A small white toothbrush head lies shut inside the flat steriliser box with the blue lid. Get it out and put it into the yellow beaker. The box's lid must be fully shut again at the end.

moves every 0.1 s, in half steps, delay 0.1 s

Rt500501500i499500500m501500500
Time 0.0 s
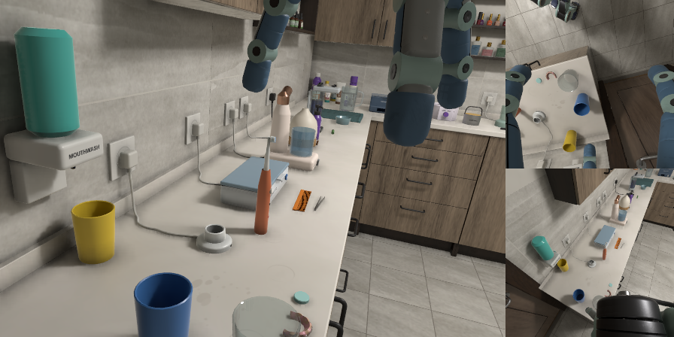C520 R522506307499600500410499457142t500418647i571541647m429541647e609446312

R503504510502504501500t500512500i490494500m510494500
R504512527502514504500
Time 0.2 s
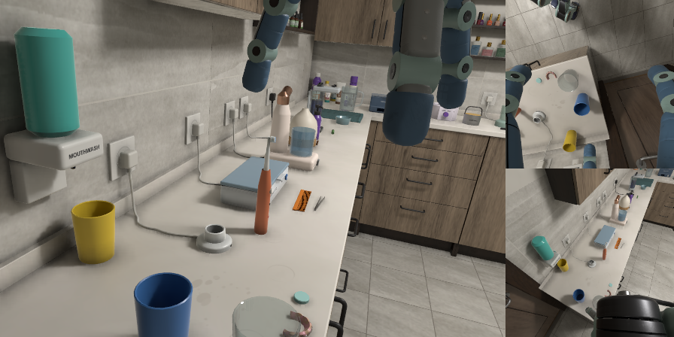C520 R522506307499600500410499457142t500419647i570540647m430540647e609446312

R507520549499524507500t500510499i491495499m509495499
R513528571500534510500t500507499i491495499m509495499
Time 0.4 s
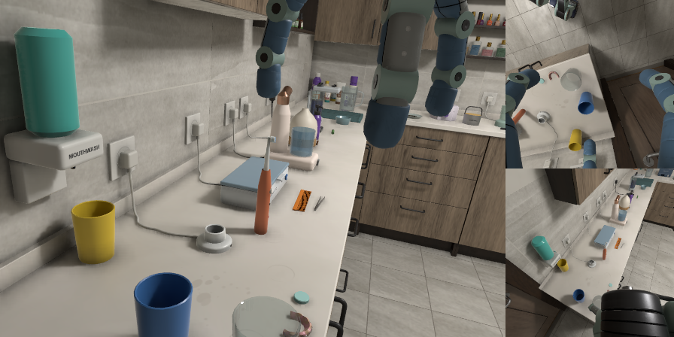C520 R523509313497600500406497466124t500430647i560535647m440535647e612446313

R515534584503542512500t500506500i490495500m510495500
R516536589503546512500t500505500i490494500m510494500
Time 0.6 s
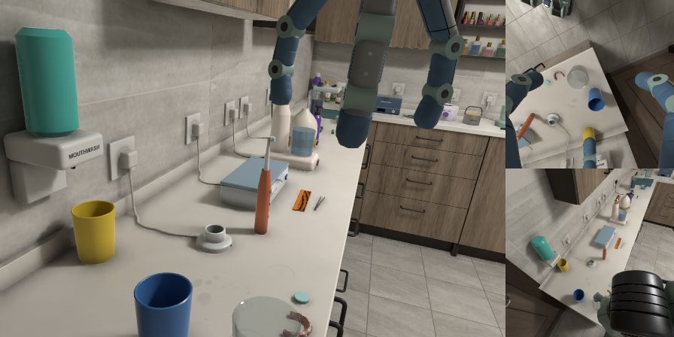C520 R524512320493600501403494477115t500434646i556533646m444533646e614446313

R516538592500546513500t500506500i489494500m511494500
R515540594500546516500t500507500i490494500m510494500
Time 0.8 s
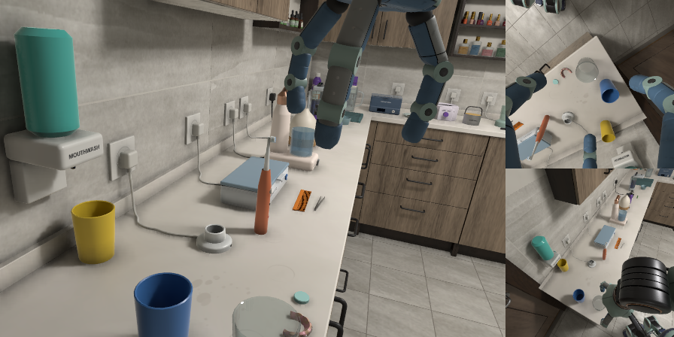C520 R525516330489599503401489495104t500437647i550529647m450529647e617445314

R515538594500546516500t500508500i490494500m510494500
R515536594498546516500t500508500i490494500m510494500
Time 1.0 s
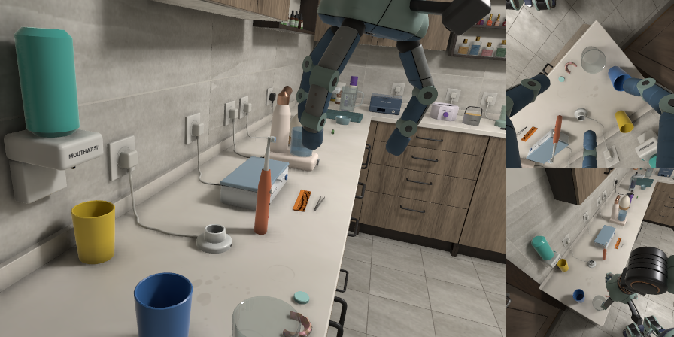C520 R527520340484599505402483512091t500441646i544526647m456526647e620445315

R515538594496546515500t500509500i490494500m510494500
R515540594495546516500t500509500i490494500m510494500
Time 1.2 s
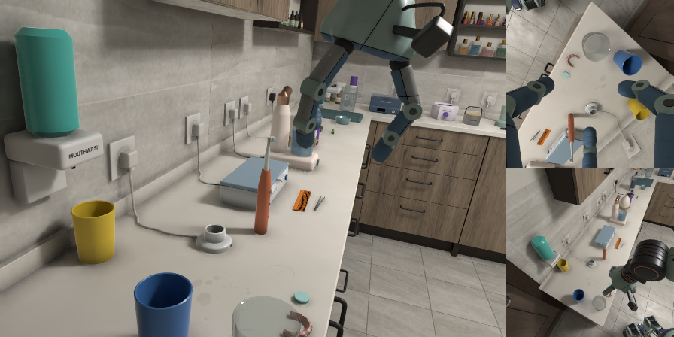C520 R528524351479598506407478530078t500447646i538522647m462522647e621445315

R515540594495544516500t500511500i496497500m504497500
R515538594495544516500t500512500i496497500m504497500
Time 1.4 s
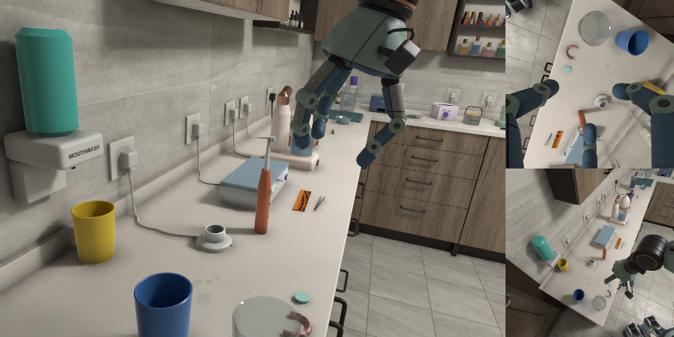C520 R530528362474596507415474546066t500452647i532519647m468519647e620445316

R514538592492544517500t500512500i497498500m503498500
R515540594491544518500t500503500i494497499m506497499
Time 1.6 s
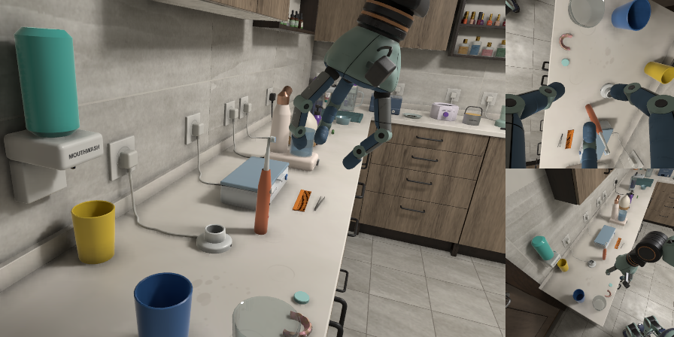C520 R532532372470595509426470560058t500460647i531518647m469518647e619445318

R515540594489544520500t500511497i482490494m518490494
R515538594488544518500t500505499i494497498m506497498
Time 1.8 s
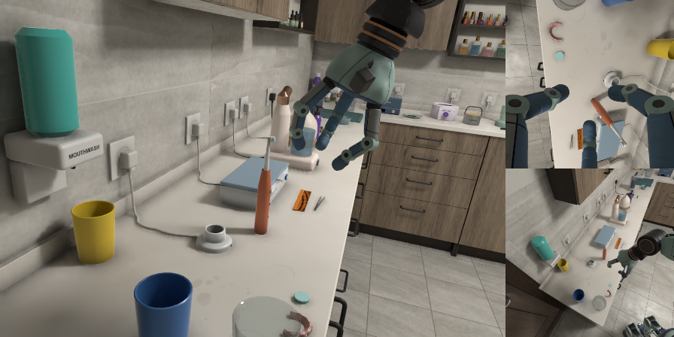C520 R533537383465593511439468573051t500463647i528516646m472516646e617446321

R514538592488542518500t500514496i487493495m513493495
R514540592488542518500t500498502i509505503m491505503
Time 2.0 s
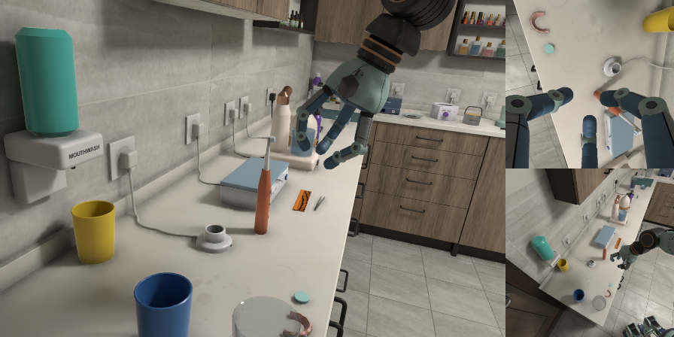C520 R535541393460591512455469584034t500470645i520511644m480511644e614448325

R514538595487542520500
R514538595484542520500
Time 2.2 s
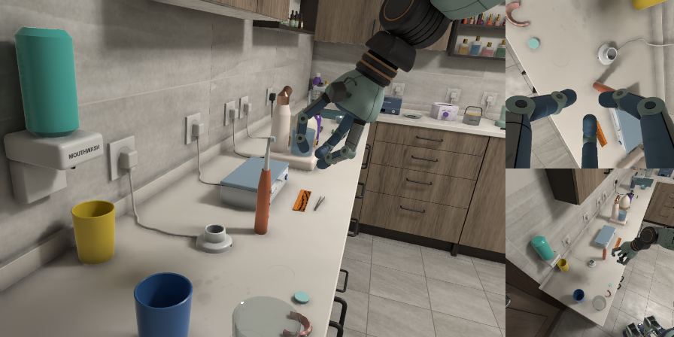C520 R536545404456589514471471591035t500472645i521512644m479512644e612450331

R514538592484540520500m495503501
R515540594484540520500t500499500
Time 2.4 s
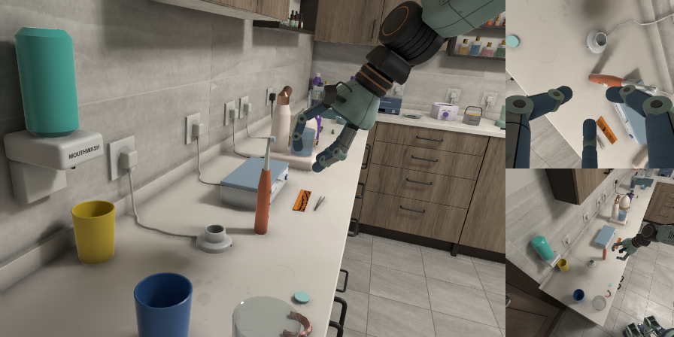C520 R538550414452586515488476596047t500468647i527516646m473516646e609454337

R514540595481540521500
R515538594480538522500
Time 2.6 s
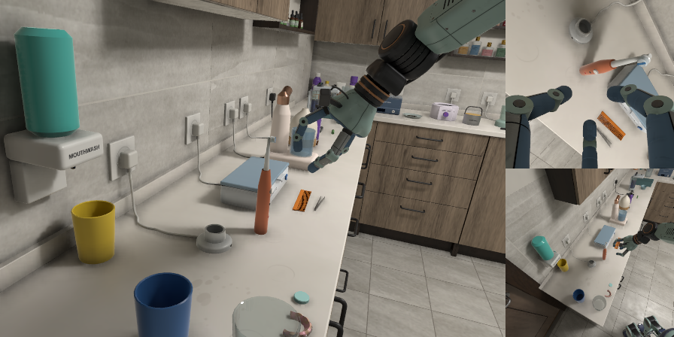C520 R539554425448583517505483598049t500467647i528516646m472516646e608458344

R515538594480538522500
R515538594480538522500
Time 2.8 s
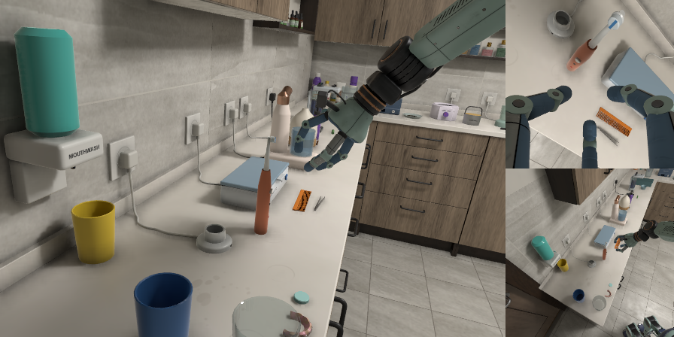C520 R541558435443580518520492598049t500467647i528516646m472516646e607463352

R514540595477536523500
R514540595477536523500
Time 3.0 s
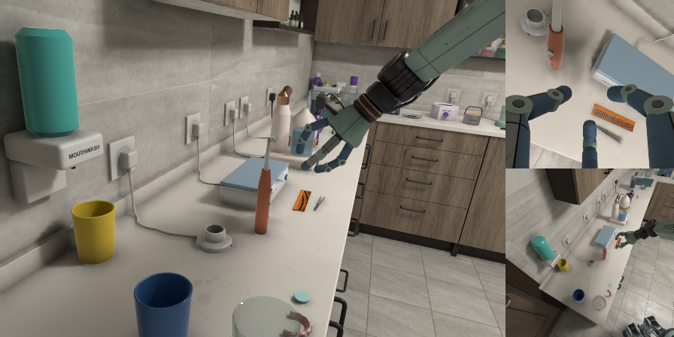C520 R543562446440577520534502594049t500467647i528516646m472516646e607469360

R514538592477534523500
R513536587477532523500
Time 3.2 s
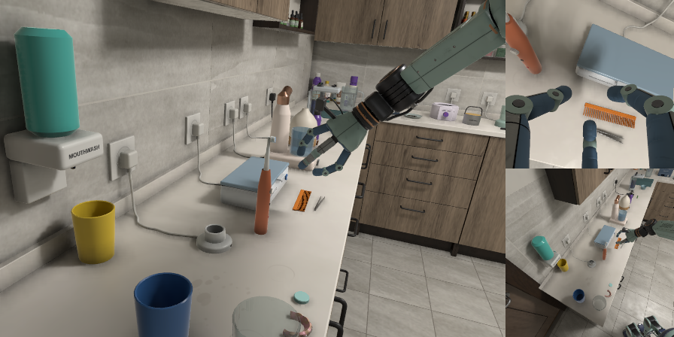C520 R545568459435573521548518586049t500467647i528516646m472516646e607481371

R510532574479526519500
R508526560483522515500
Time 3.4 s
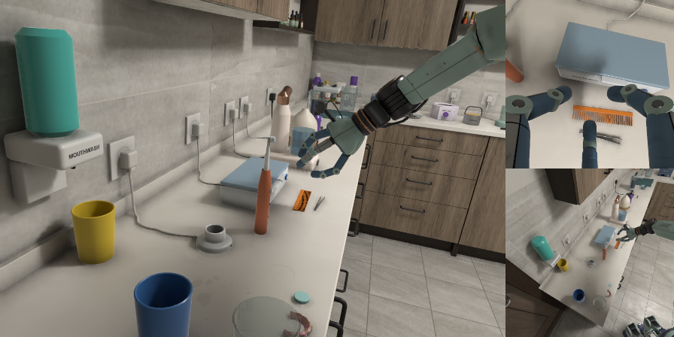C520 R546571466433570522554526580049t500467647i528516646m472516646e608485375

R505516542488516511500
R503510528494510508500
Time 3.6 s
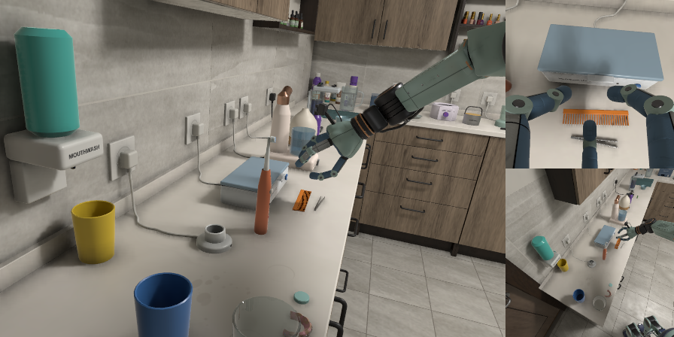C520 R546573472431569523558534574049t500467647i528516646m472516646e608493379

R502506514498504503500
R500504503499502502500
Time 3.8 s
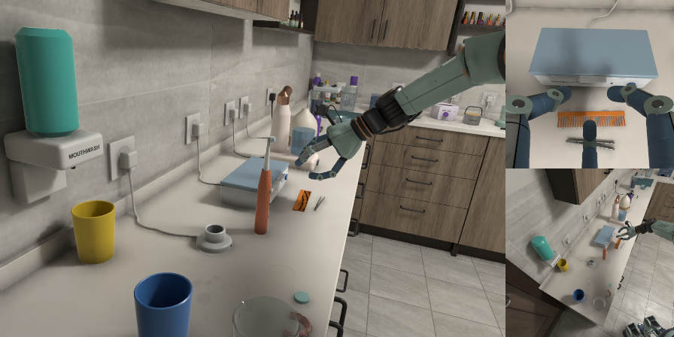C520 R547574474430567523559537572049t500467647i528516646m472516646e609496381

R500500500
hold
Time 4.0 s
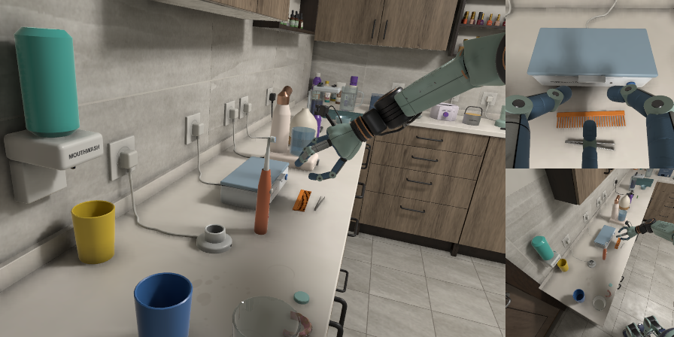C520 R547574474430567523559538571049t500467647i528516646m472516646e609497382

hold
R486510504
R469524514500502500500
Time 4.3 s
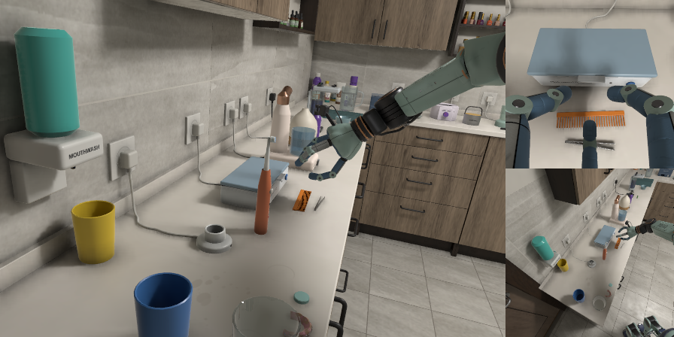C520 R547574474430567523559537571049t500467647i528516646m472516646e609497382

R457536519
R451538520500502500500
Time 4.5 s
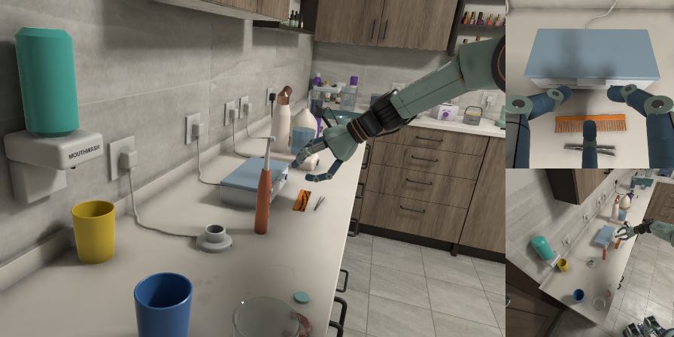C520 R544576476430567524560537571049t500467647i528516646m472516646e607500383

R455530518502502501500
R462518516503502500500
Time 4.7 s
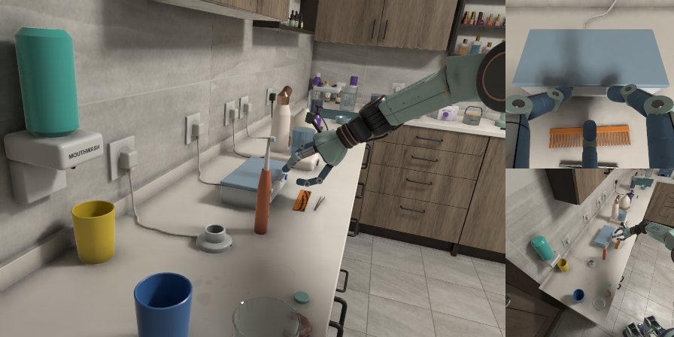C520 R538581478430567524560538571049t500467647i528516646m472516646e605507385

R466508514
R467502512500502500500
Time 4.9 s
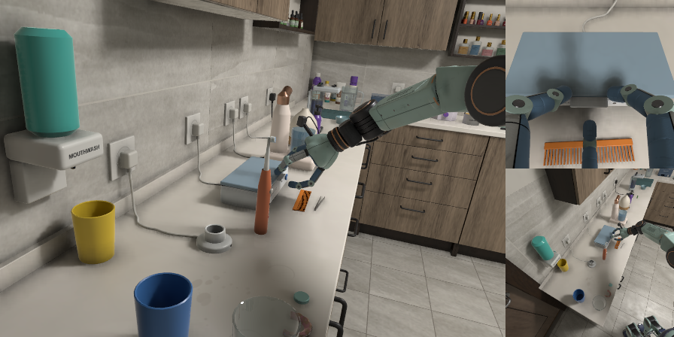C520 R534583480430567525560537571049t500467647i528516646m472516646e602512386

R478496508
R492486504
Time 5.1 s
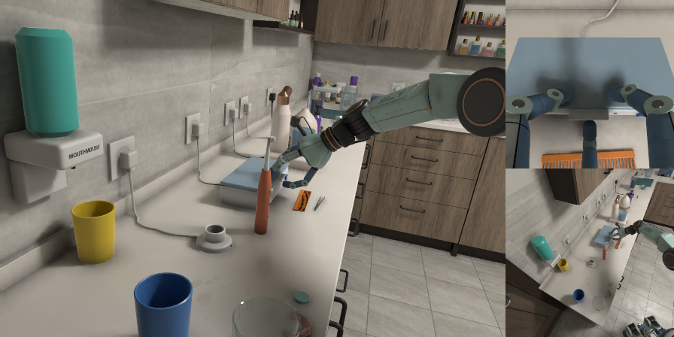C520 R530583481430567525561537570049t500467647i528516646m472516646e601516386

R499476502
R497468500
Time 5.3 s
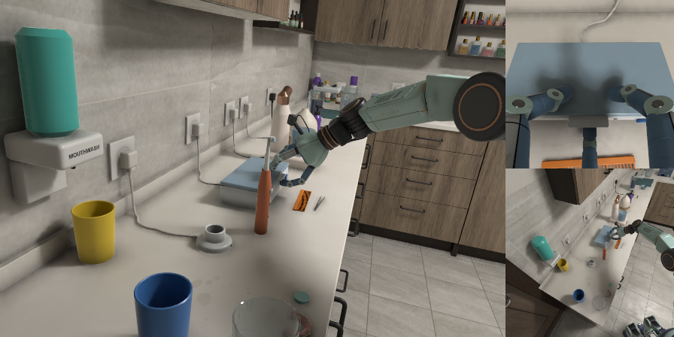C520 R529581481430567525561537570050t500467647i528516646m471517646e600516386

R493458502500504503500
R489446504502508507500
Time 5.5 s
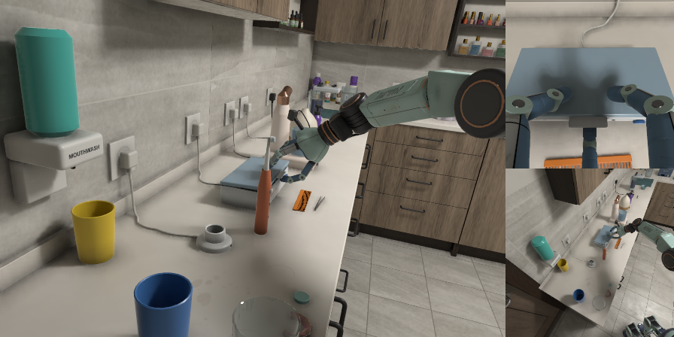C520 R529579482430567525561537570050t500467647i528516646m471517647e600515386

R478430508505516509500
R467420512507522513500m502499500
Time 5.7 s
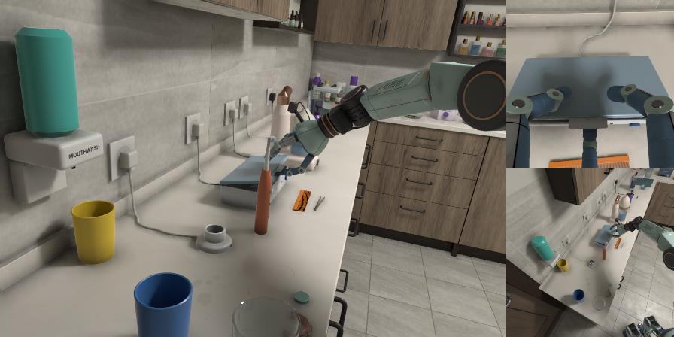C520 R528573482429565528562538568050t500467647i528516646m470517647e600511385

R455420515509526515500
R443428521509528515500
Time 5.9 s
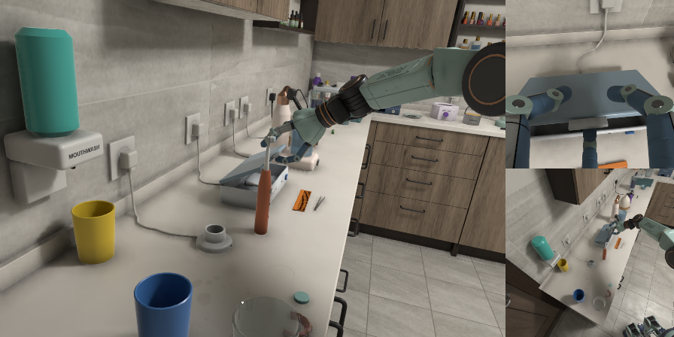C520 R523562484429560538567540563050t500467647i528516646m470517647e598503381

R433440523510528516500
R432456525510526513500
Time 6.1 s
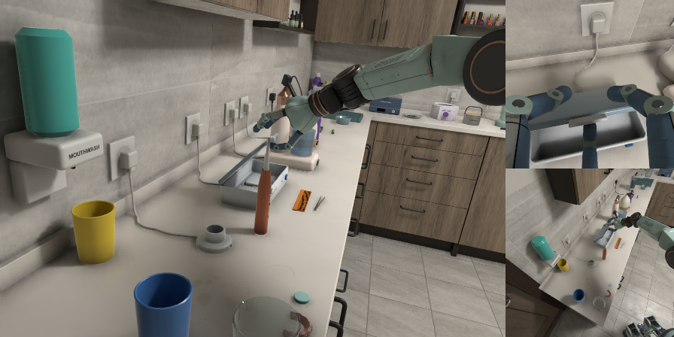C520 R518556486430556545570541558050t500467647i528516646m471517647e596503380

R443472521508522512500m502499500
R455482515508516509500
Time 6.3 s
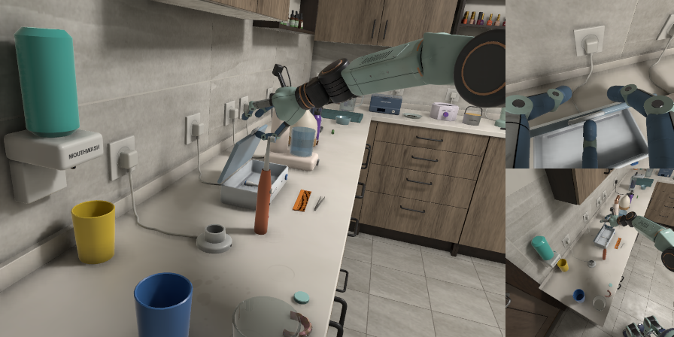C520 R511550489432550554573543553050t500467647i528516646m471517647e592504378

R485492506502510501500
R522502492493502492500
